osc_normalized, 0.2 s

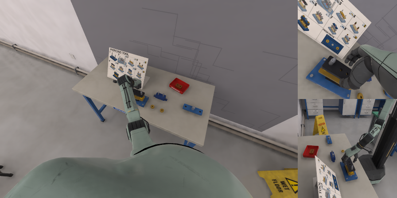R 614 463 928, 0 -1 -100, 100 5 0, 60, tips 19 16 149, 31 95 150, 8 95 150, -13 51 69. Base. Camera 94 36 1713, 51 29 -81, 49 -87 0

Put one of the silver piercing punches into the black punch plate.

[0.027, -0.037, 0.167, 0.000, 0.000, 0.000, -0.20, 0.003, 0.001, 0.001, 0.000, 0.002, 0.000, 0.000, -0.001, -0.003, 0.000, -0.004, 0.023, 0.000, 0.000, 0.000]
